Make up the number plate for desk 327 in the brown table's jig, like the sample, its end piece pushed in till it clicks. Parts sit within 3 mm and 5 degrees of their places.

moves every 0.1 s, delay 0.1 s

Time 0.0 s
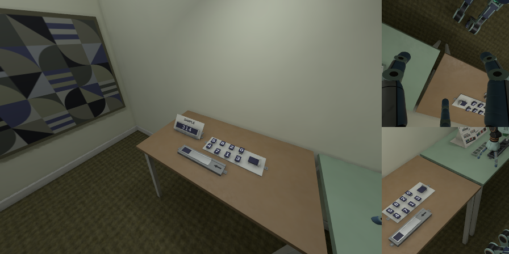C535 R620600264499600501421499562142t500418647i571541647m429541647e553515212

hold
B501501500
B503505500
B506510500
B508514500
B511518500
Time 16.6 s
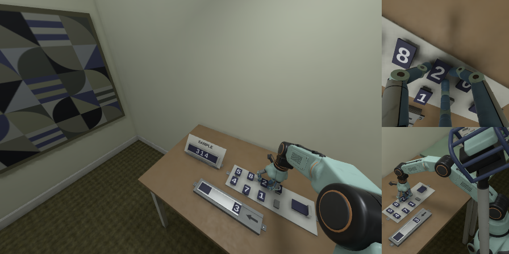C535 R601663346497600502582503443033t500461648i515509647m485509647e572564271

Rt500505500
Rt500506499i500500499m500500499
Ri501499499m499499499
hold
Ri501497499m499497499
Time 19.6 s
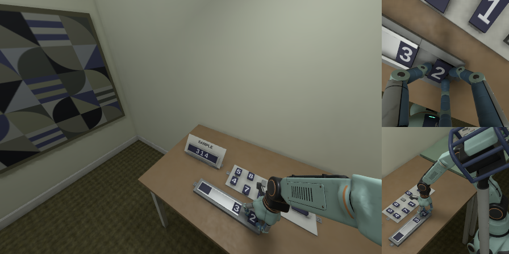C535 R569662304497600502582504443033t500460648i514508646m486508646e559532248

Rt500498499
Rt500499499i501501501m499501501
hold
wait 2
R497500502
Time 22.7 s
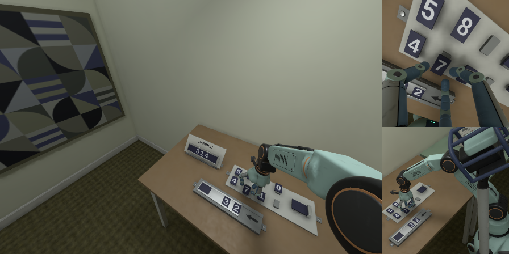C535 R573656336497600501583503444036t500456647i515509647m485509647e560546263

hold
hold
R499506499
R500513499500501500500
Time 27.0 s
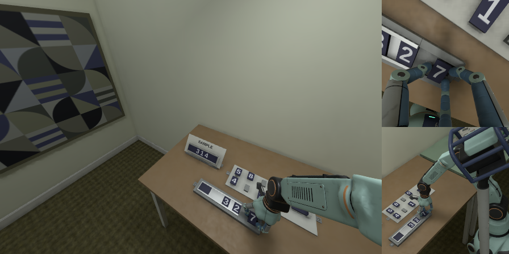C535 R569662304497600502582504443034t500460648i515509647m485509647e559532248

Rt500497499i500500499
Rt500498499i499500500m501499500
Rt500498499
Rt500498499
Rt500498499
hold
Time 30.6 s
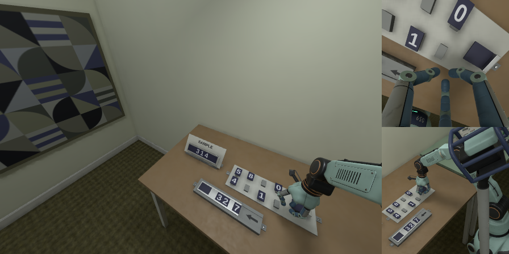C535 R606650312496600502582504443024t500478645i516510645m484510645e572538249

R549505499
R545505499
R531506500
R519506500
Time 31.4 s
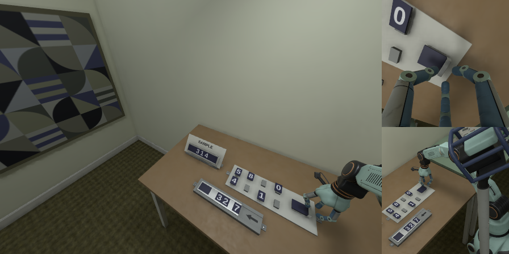C535 R633654312497600502582504443031t500476647i520512646m480512646e585549252

R500501500
R500506501
R500512501
R501514501
R501512501
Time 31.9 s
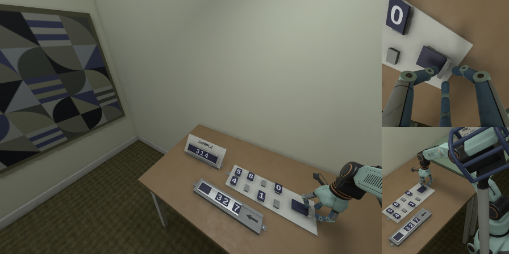C535 R633656312497600502582504443031t500476647i520512646m480512646e586550253

hold
R499502500
hold
R500500500
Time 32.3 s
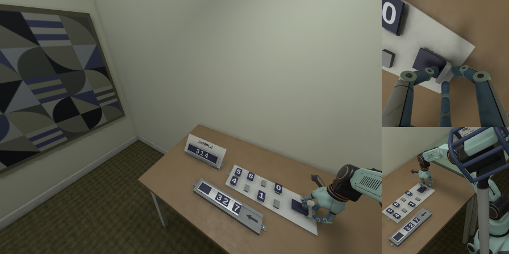C535 R633659312497600502582504443031t500476647i520512646m480512646e586552254

Rt500506500i496497501m503498501
Ri492495501
Rt500506500i496497500m504497500
Rt500505500i495497500m505497500
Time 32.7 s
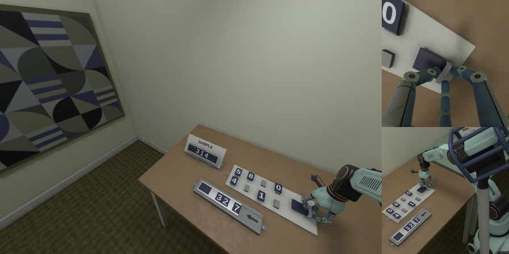C535 R633659312497600502582504443023t500481647i516509647m482511647e586552254

Rt500502499i498498499m502499499
Rt500505498i492495497m506496497
Rt500509495i488493493m511494494
Rt500511494i486492492m512492493
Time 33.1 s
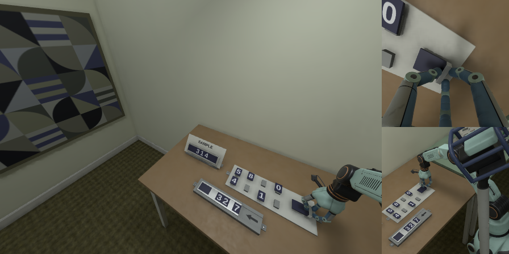C535 R633659312497600502582504443016t500483647i513508647m486508646e586552254

Ri490492494m509493495
Rt500511495i491492494m508493495
Ri492492495m507494496
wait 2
R498494500
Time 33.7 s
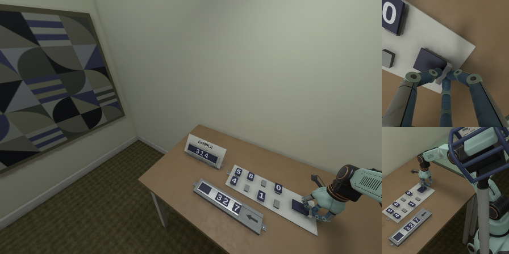C535 R633659312497600502582504443009t500484646i507507644m492507644e586552254

R494487499
R480482496
R467480494
R457484493
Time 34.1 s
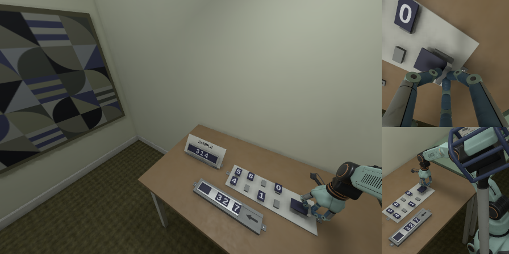C535 R627654311497600502582504443009t500484646i507507644m492507644e583547252

R452489492500499500500
R450494491
R449498491i494491495m505493496
R450502491
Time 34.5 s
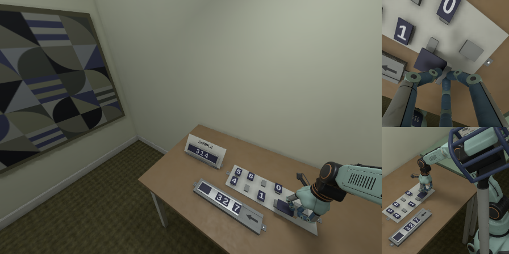C535 R606650307498600503582503443009t500484646i507507644m492507644e572536247

R450504492
R451508492
R452511492
R459515493
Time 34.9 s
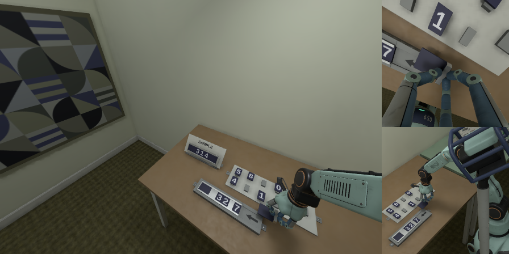C535 R584652304498600502582503443009t500484646i507507644m492507643e563530244

R469517494
R480516496
R491512498
R497507499
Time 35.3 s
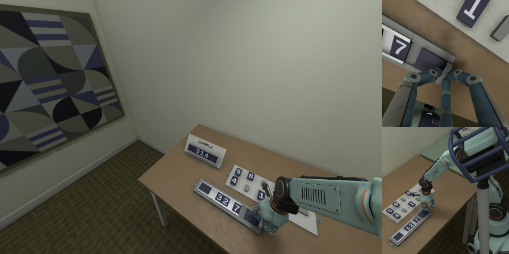C535 R573659302498600502582503443009t500484646i507507644m492507643e559530245

hold
hold
R496501503i494490495m504493497
R492502506
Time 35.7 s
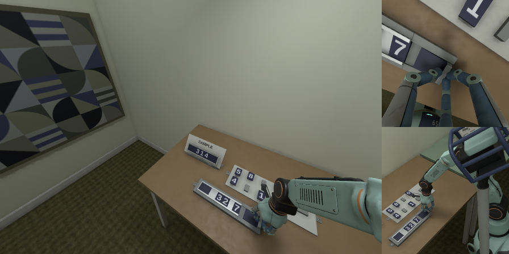C535 R572660302497600502582503443008t500484646i507507644m492507643e559530246

R487502510500499500500i492493495m506494496
R483500513
R480500514500499500500
R480501513
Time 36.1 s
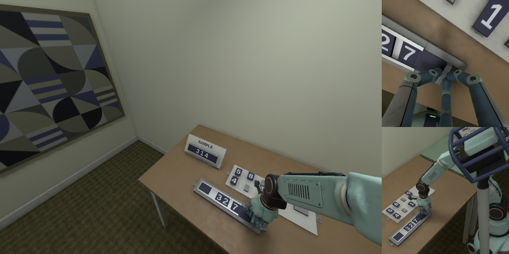C535 R566660306497600502583503444008t500484646i506508644m492507644e558531249

R481500513
R483500513500499500500
R486501510i493491495
R490501507
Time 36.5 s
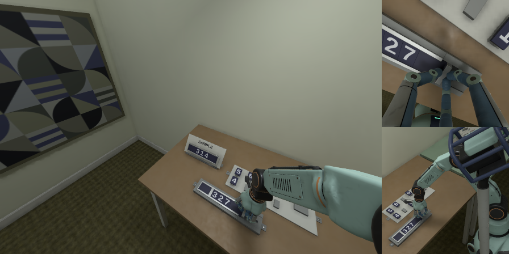C535 R558661312497600502583503445008t500484646i506508644m492507644e554533252

R494500504
R497500503
hold
R498500502t500508496i494490494
hold
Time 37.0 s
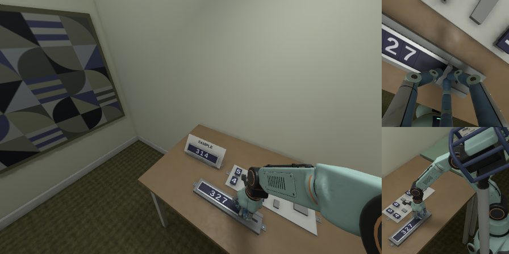C535 R556661313497600501583503445009t500486646i506509645m492509644e553534253

hold
R500500501
R501500500t500508496i493488494m507491495
R502500499
R502500499
R502500499
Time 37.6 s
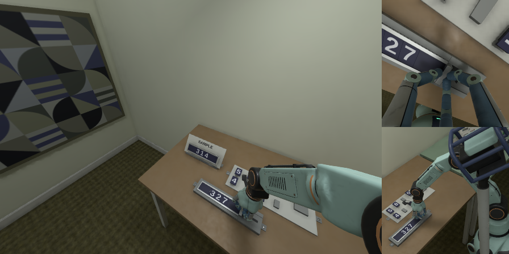C535 R556661313497600502583503445008t500485646i506508644m492508644e553534253

hold
Rt500512495i493491495m506494496
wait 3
R499500501t500506498i497495497m503497498
Rt500500499i500500499m501500500
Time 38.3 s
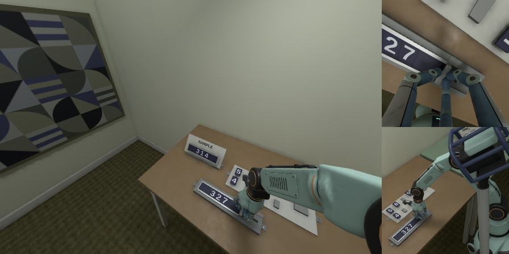C535 R557660313497600502583503445008t500484646i506507644m492507644e554534253

R499501501t500498500i502501500m498501500
R499500501t500496500i504501500m496502500
R499495501t500489500i513505501m489505501
R500489500t500479500i527512501m475512502
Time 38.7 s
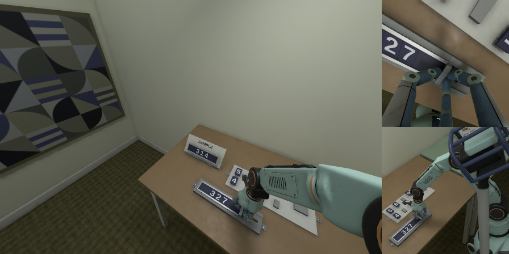C535 R556661313497600502583503445013t500481646i508509644m491508644e553534253

R501479499t500483500i527512501m478510502
R502469498i515507501m486506501
R504462497t500498500
R506460496i499499501
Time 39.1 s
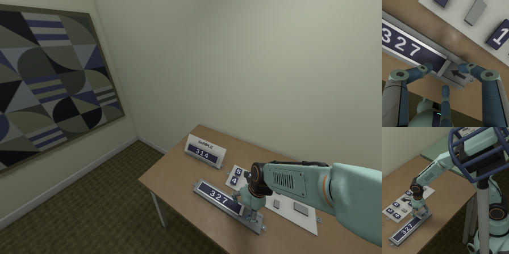C535 R557652313497600502583503445060t500462647i534520646m469519646e553530247

R507461495
R507467494
R505477496
R504486498
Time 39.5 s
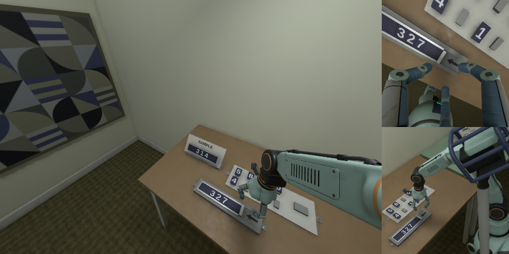C535 R559635311497600502584504445060t500462647i533519647m468519646e552523238

R502494499
hold
R500500500m499500501
hold
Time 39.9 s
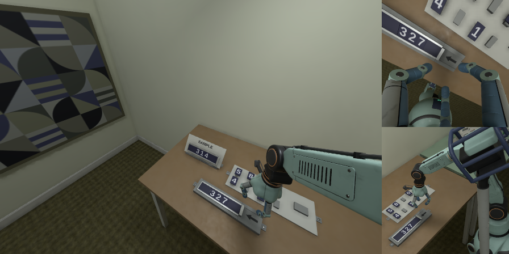C535 R560631310497600502584503445059t500462647i533519647m468519646e552522235

hold
hold
hold
hold
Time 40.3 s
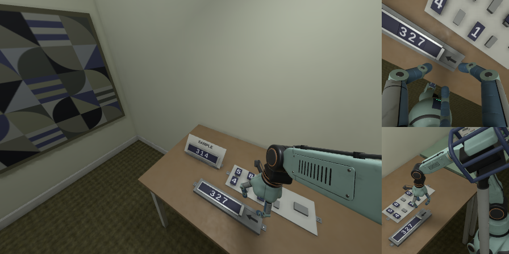C535 R560631310497600502584503445060t500462647i533519647m467519647e552522235

hold
hold
hold
hold
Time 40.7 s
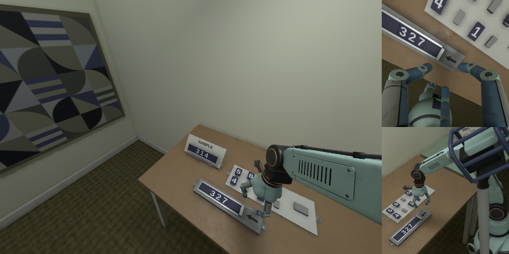C535 R560631310497600502584503445060t500462647i533519647m467519647e552522235

done
